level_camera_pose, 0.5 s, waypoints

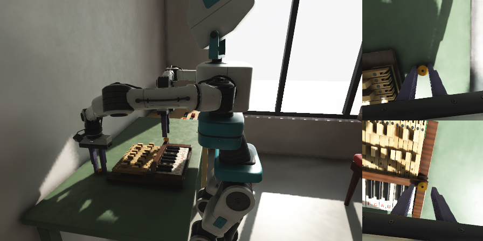R -83 410 942, 0 100 0, 15 0 99, 44. L -370 509 760, 0 100 0, -99 0 17, 27. Base. Camera 525, 0 34 94, 100 1 0
R479603485500600500515500599044 L408627440500600500401500517027 B500500500

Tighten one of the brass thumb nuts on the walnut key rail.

R479602485 L410615440500600500402500518017
